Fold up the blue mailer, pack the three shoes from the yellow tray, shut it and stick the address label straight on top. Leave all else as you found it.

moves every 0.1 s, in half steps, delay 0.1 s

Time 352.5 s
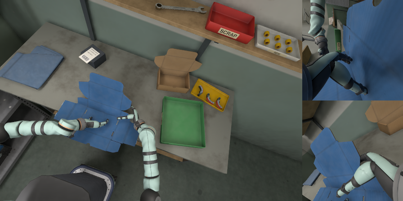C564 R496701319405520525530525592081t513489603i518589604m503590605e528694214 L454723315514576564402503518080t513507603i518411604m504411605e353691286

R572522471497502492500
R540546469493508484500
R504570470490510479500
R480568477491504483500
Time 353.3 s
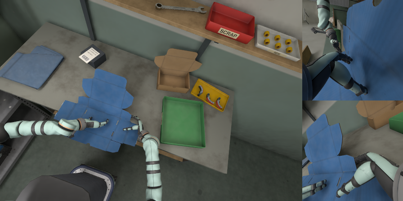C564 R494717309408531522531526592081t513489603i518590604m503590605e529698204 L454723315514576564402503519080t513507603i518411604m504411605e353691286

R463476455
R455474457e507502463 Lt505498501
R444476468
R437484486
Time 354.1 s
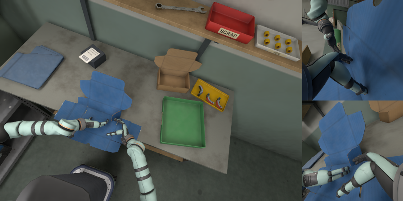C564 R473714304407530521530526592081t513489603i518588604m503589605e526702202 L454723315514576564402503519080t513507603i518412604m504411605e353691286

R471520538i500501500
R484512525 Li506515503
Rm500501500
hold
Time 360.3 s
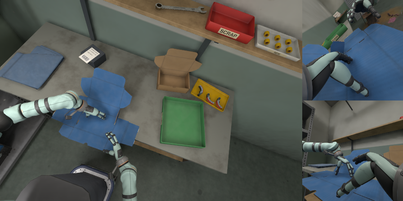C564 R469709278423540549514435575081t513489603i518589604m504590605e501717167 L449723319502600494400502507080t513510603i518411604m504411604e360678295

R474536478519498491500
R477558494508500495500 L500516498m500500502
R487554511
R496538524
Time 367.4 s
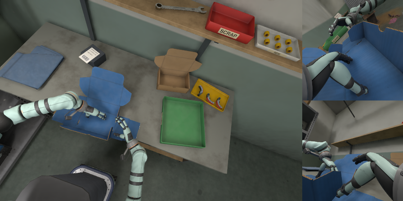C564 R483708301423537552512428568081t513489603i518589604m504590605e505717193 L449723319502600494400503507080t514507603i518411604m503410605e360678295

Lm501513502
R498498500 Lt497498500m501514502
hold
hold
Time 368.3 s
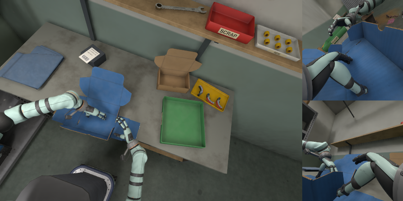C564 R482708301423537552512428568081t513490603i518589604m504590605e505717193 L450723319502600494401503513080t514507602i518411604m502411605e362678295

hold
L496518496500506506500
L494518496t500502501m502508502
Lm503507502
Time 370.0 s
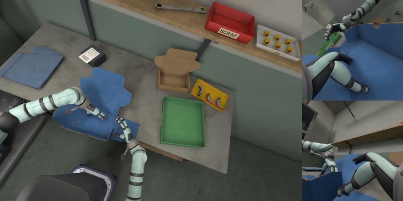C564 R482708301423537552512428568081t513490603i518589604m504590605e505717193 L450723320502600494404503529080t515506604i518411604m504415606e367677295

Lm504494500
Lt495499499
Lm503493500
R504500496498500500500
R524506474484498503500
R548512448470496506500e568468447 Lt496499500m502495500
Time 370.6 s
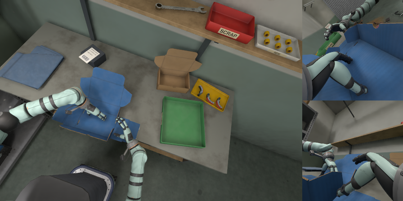C564 R483708300423538551512430570081t513490603i518589604m504590605e508716190 L450723320501600493405503530080t514506603i518411604m505411605e367677295

R561514434465494509500e578456438 Lm501495500
R565514431463494509500e572452441
R564514435463494509500e566448445
R562514437463494509500e559444452 Lm500495500
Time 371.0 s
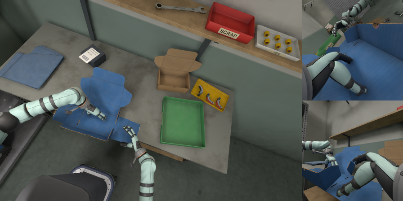C564 R496712285419545537513452587081t513490603i518589604m504590605e524706177 L450723320501600493405503530080t513506603i518411604m505411605e367677295

R562514439463494509500e553442456 Lm500495501
R562514439465494509500e545442463
R560518444465496509500 Lt498499500
R555524450469496510500
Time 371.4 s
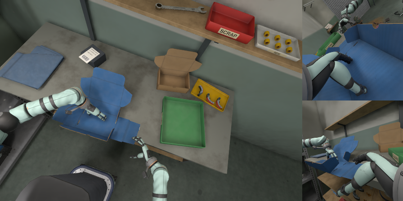C564 R509715271414547521512478597081t513490603i518589604m504590605e534693168 L450723320501600493405503530080t512505603i518411604m504410605e367677295

R536548469481502513500 L500518496m500495500
R515574489493510517500
R498582502499512516500 Lt499500500m500495500
R488574507501512514500
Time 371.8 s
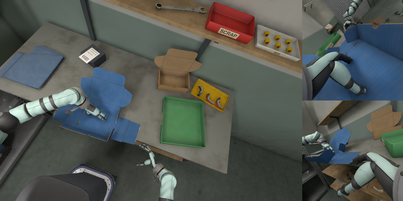C564 R515727266410539519517491598081t513490603i518589604m504590605e529699168 L450723320501600493405503530080t512505603i518411604m504410606e367677295

R473544512501508508500 Lt500500501m499495500
R457514517
R445494518
R441482518 Lt501500500
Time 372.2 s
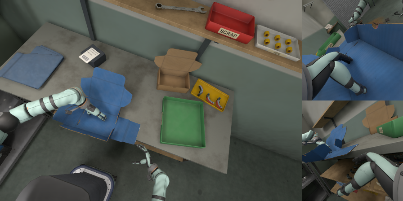C564 R508735269409534523522492597081t513490603i518589604m504590605e524704169 L450723320501600493405503530080t512506603i518411604m504409605e367677295

R457460515502498498500 L496518498500500504500m499498500
R477436512502494496500
R497434512505484492500 Lt502499500m500501500
R507444518509474485500
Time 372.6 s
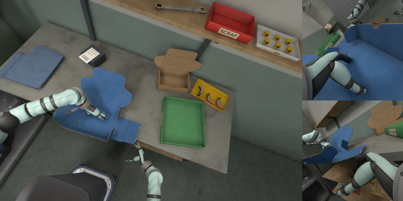C564 R501726272409537520518490598081t513490603i518589604m504590605e529700170 L450723320500600494405502530080t512506603i518411604m503406605e367677295

R512452521511472481500i500501500 Lm500502501
R508456522515472479500 Lt503499500m500503501
R497460516519474479500i500502499e523478538 L496516498m499504501
R489464513523478478500 Lm499505501
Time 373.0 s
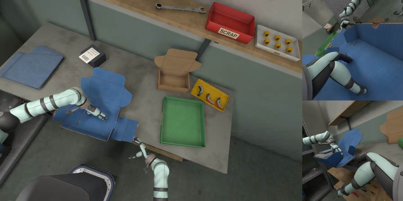C564 R503716276414550505493478597081t513490603i517588605m504590605e535695179 L451723320500600494405502531080t512506603i518411604m504407604e367677295

R487466511525480478500 Lm499505502
R485466511525478480500i501504499 Lm499506502
R479470514525478480500 Lt503499501
R473472516527478480500i501505498 Lm499507503
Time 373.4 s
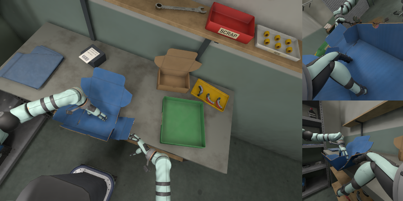C564 R500709278422563502473463589081t513490603i517587605m504590605e536693185 L451723320500600494405502531080t512507603i518411604m504407604e367677295

R471472516527478482500i501505498 Lm499508503
R469472518527480482500
R461476521527482482500i502504498 Lm499508502
R450482524529484484500 Lt504498500m499509502
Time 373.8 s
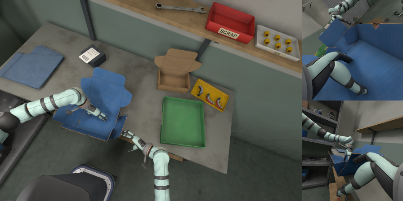C564 R493704282432573505454452574081t513490603i517589604m504590605e535694193 L451723320500600494405502531080t513507603i518411604m504408605e367677295

R444484524531488484500
R440488524529488482500 Lm499509502
R436496525523488478500 Lm499510502
R436500525518492477500
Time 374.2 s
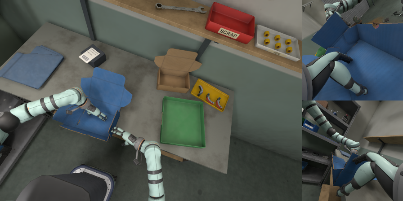C564 R483703287440579514442445560081t513490603i518588604m504590605e531697200 L451723320500600494405502531080t513507603i518411604m504408605e367677295

R457500515511496485500i500505498 Lm499511502
Ri500503499
R496500500i499501500 Lt504498501m499512502
R498498500500500498500i499499500
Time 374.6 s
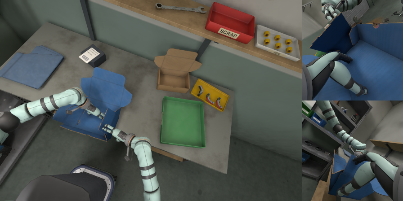C564 R476703290447583518435447555081t513490603i518591604m503589605e530698203 L451723320501600494405503531080t513508603i518411604m504408605e367677295

R498486498493508490500 Lm499513503
R498470496487520481500
R498462496484526477500
R498462496482526477500 Lm499513502
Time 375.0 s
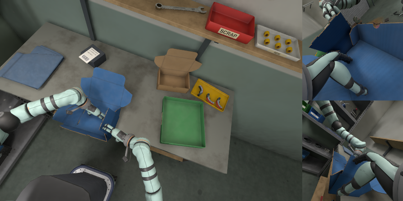C564 R476699289457588517437457564081t513490603i517588604m503590605e536690204 L451723320501600494405503531080t513508603i518411604m504409605e367677295

R498462498482524477500 Lt505498500
R496462498482524477500i501501500 Lm499514502
R494462498482526477500e515442541
R494462500482526477500e509442547
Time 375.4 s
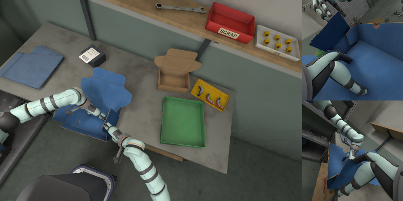C564 R477692288476596511444477580081t513490603i518589604m503590605e541677211 L451723320501600494405503531080t513508603i518411604m503409605e367677295

R492462501482526477500e504436554 Lm499515502
R494464502482524477500
R496476502489516485500
R496490500 Lt503498501m499516502
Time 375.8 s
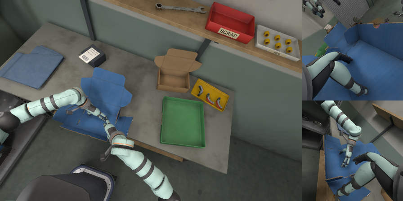C564 R477684288494600501459496591081t513490603i518590604m503590605e542664220 L451723320501600494405503531080t514508603i518411604m503410605e367677295

hold
hold
Lt501497500m500511502
Lt500497500m500509502
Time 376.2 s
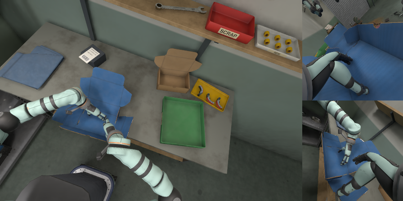C564 R476684288494600501459496591081t513490603i518590604m503590605e542664221 L451723320501600493405503531080t516509603i518411604m503414605e367678295

R498498502
Lt499498500m500508502
Lt498498500m500507502
Lm500506502
Lt497498501m500506503
Lm500505503
Lt496498500
Lm500504502
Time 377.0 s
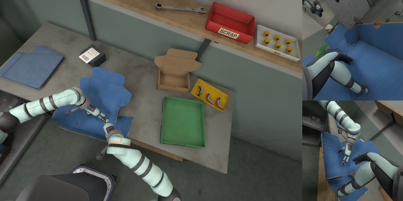C564 R476684288494600501459496591081t513490603i518590604m503590605e542664221 L451723320502600493405504530080t515507603i518411604m503414606e366678295

Lm500503502
hold
Lm500502501
Lt498499500
Lm500501501
hold
Lm500500501
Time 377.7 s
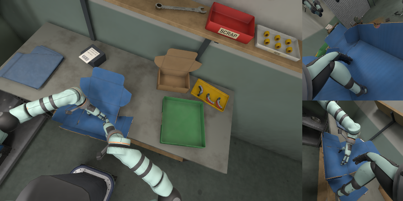C564 R476684288494600501459496591081t513490603i518590604m503590605e542664221 L450723320501600494405503530080t513505602i518411604m503412605e366678295

hold
Lm500499501
hold
Lm500498501
Lt499499500
hold
Lm500497501
hold
Lm500497501
R500500500500502500500t500502501i499497501m500497500
R486512501500514498500 Lm500496501
R466526500502528494500
R456532501501534492500
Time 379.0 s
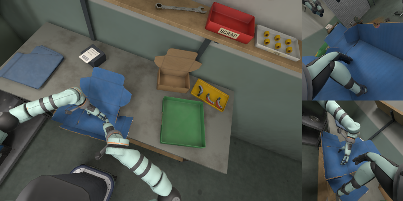C564 R473687288497600502469497595081t513491604i517587605m503587605e540664224 L450723320501600494405503530080t513505602i518411604m504412605e366677295

R454534503501536492500 Lm500495500
R454534505504538494500
R456534505504538494500e446518556 Lm500495500
R460540505504534494500
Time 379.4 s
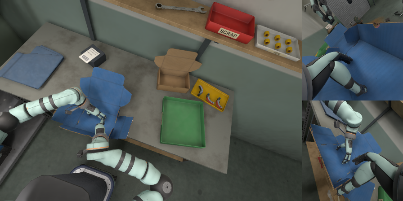C564 R463695289503600504496496600081t513492604i517587605m503587605e530667236 L450723320501600494405503530080t513505602i518411604m504411605e366677295

R464548505506530494500 Lm500495500
R476570502506520496500 Lt500500501
R492592499508510497500 Lm500494500
R500590498508502499500 Lt500501500
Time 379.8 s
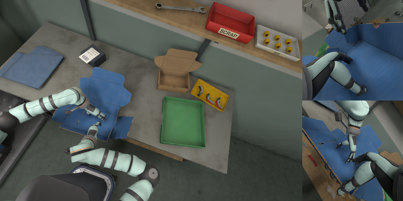C564 R457711290508599507512492599081t513492604i517587605m503587605e522677239 L450723320501600494405503530080t513504603i518411604m504411605e367677295

R502574500506500502500
R504552506
R505530514
R508514524498500500500
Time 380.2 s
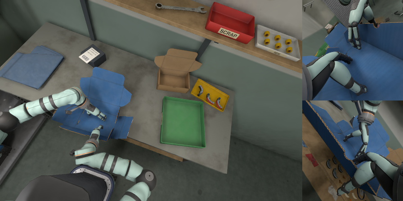C564 R458722291508599510512489599081t513492604i517587605m503587605e521683236 L450723320501600494405503530080t513505603i518411604m504411605e367677295

R510502529494500500500e499482514 Lm500493500
R510502527490500501500
R508506522490500501500
R505510514488500503500 Lt501501500
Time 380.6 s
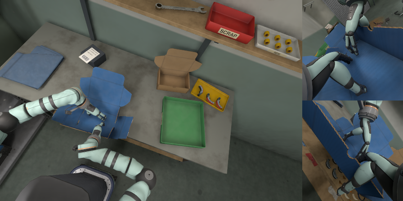C564 R459723296507600505512494599081t513492604i517587605m503587605e521680238 L450723320501600494405503530080t513505603i518411604m503409605e367677295

R504512506486500503500 L500514498
R502514502488500501500t499501500 L494482498m500499500
L488442501500496504500t501497503i500504501m500503500
Ri501500500m500502502 L476426504502484504500t500489503i500511501m500512500
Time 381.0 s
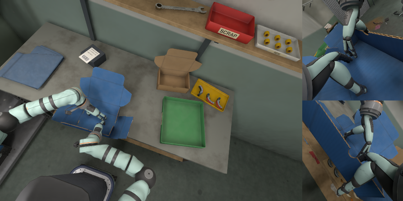C564 R459723297507600501512499599081t513492604i517587605m503585604e520679239 L449720319499600494405501530080t513506603i518411604m503405605e365674297

Rm500503502 L460442501504472506500t500491501i500515501m500516500
L450454502504466506500
Rm500504502 L448458502504464504500t499500499i500504500m500512500
L448462504504464504500t499498500i500502500m500505500
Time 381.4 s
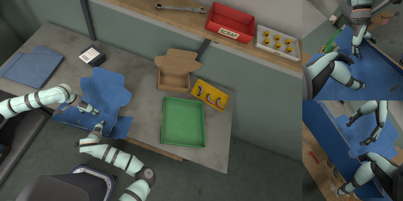C564 R459723297507600501512498599081t512493604i518587605m503585604e520679239 L439706320497600498400497505059t513497605i518426605m503423605e350667298

Rm500504502 L448466506504464506500m500505500
Rt501500499m500505502 L453478509498464506500t500489500i500506500m500501500
R502516498 L455494513490464507500t500501500i500501500m500501500
Rm500505502 L455506517486464507500t500497500i500503500m500502500
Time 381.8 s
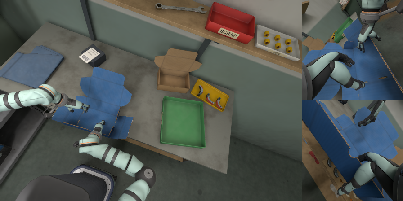C564 R459723297507600501512498599080t513493603i518587605m503585605e520679239 L428702322494600495403493477050t512491605i518430606m503426605e339661296

Rt501501500m500505502 L457510519486466507500t500503500i500498500m500501500
L457510519486466507500
R504516500490500503500t500503501m500506502 L457510517486466507500
L463508517484466501500
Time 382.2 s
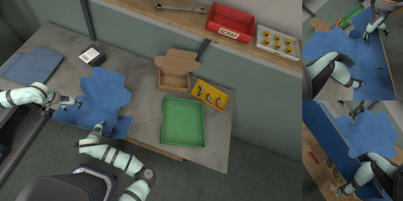C564 R459723297507600502512497599080t513494603i518587605m503585605e520679239 L419704325492599485411486457052t512493605i518428606m503427605e334658295

Rt500503500 L471508514484468495500
Rt500502500m501503501 L481506511483470489500
L487506511483472485500
Rm501500501 L489506511483472483500
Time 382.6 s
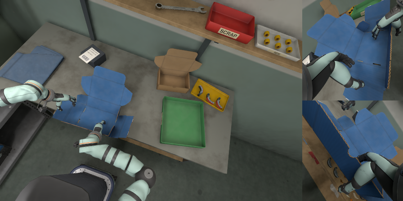C564 R459723297507600502512498599079t514497604i518587605m503590606e520679239 L413706327502596471423484438053t512493605i518428606m503427605e329659292

L489506509483472481500
Rm501499501 L488504507483472481500
Rm501498501 L488506507483472483500
L488508507481472483500
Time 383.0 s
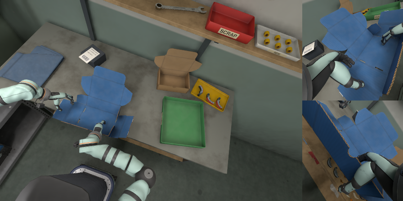C564 R459723298507600502512498599079t513497604i518587605m503590605e520679239 L411707329522590461435484425053t512493605i518428606m503427605e324661289

R502516498m502497501 L489506509483472481500
Ri499500500m502496501 L489506509483472481500
L488508507483472481500
Rm502495502 L490506507483472481500
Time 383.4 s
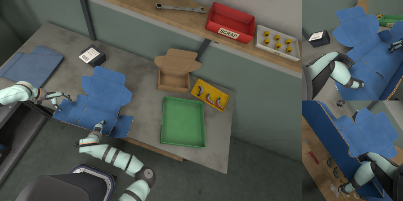C564 R459724298507600501512498599079t513497604i518587605m503590604e520679239 L409708330543579457450481415053t512493605i518428606m503427605e319663285

Rm502494502 L490506505483472481500
L488508505483472483500
Rm502493502 L488508505483472483500
Rm502492503 L494504502489482489500
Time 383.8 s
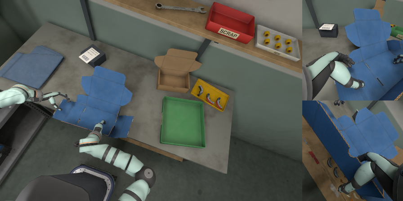C564 R459724298507600501512498599079t513497604i518587605m503590604e520679239 L407710332562566458466475409053t512493605i518428606m503427605e315665281

L500500500496492494500
Rt499500500m502491503
hold
Rm502490503
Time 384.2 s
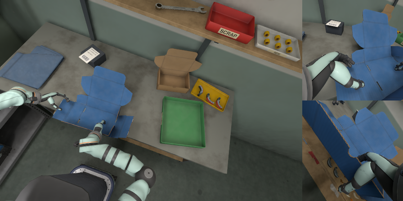C564 R459723298507600501512498599078t513497604i518586605m503589605e520679239 L406710332568562460471473408053t512493605i518428606m503427605e315666280

hold
Rm502489503
L502500502
hold
Rt501500500m503488502
L502498500
hold
Rm502488502
Ri501500500m502487502
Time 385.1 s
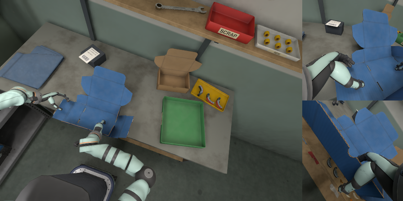C564 R459723298507600502512498599078t514497604i518586605m504588605e520679239 L407710332568562460471473408053t512493605i518428606m503427605e315666280

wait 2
L510514521499490490500
Rt499500500m502486502 L517528543496480478500
L522534551494476474500
Rm502486503 L521534549496476474500
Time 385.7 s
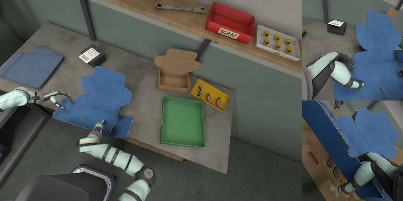C564 R459723298507600501512498599078t513497604i518586605m504588605e520679239 L410715340579552467478474406053t512494605i518428606m503427605e319674280

Rm502486503 L529528536496482474500
Ri499501500 L533522520494492474500
Rm502485502 L538510495496504478500
L536498469497512482500
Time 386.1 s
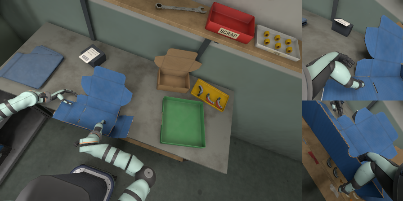C564 R459723298507600502512498599078t513497604i518587605m504588605e520679239 L416720345588537471480474406053t512494605i518428606m503427605e327687279

L521482452
L506470443500502496500
Rm501485502 L512466441500502498500
L528470444
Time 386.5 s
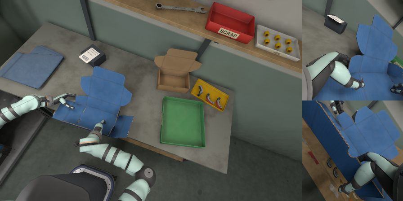C564 R459723298507600502512497599078t513497604i517587605m504587605e520679239 L419715335589531467474474407054t512494605i518426605m503427605e322685276

L545478455
Rt501500500 L558488466i500502500e514472531
Rm502484502 L563502480e532486534
L560514492i500502500e544508525
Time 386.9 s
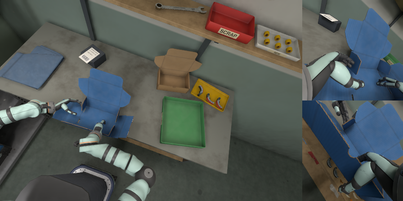C564 R459723298507600502512498599078t513497604i517587605m503587605e520679239 L431713326589530466473474407053t512494605i518427605m503427605e324680281

L554522502
L545526511
L527518508i500499500
Lm500499500
